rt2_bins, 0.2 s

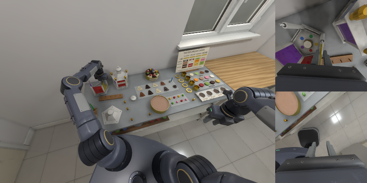R 301 -308 314, 0 0 -100, 0 -100 0, 35. L 581 499 111, 0 1 -100, 15 -99 -1, 15. Base. Head 14 52. Camera 46 19 788, 60 15 -79, 24 -97 0

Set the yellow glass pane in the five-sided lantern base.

0 128 128 128 128 128 128 173 128 128 128 128 128 128 198 128 128 128 128 128
